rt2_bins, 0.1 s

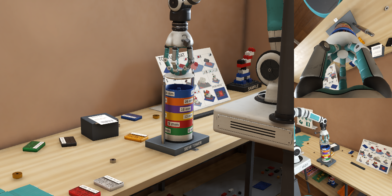R 470 -8 295, 0 0 -100, 100 -2 0, 26, tips 0 -22 146, 19 -7 147, 12 16 147, -13 17 147, -20 -7 147. Base. Camera -638 1409 646, 65 -72 -25, -74 -67 0

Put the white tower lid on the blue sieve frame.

0 128 128 121 128 128 128 237 128 128 128 128 128 128 128 128 128 128 128 128 128 128 128 128 128 128
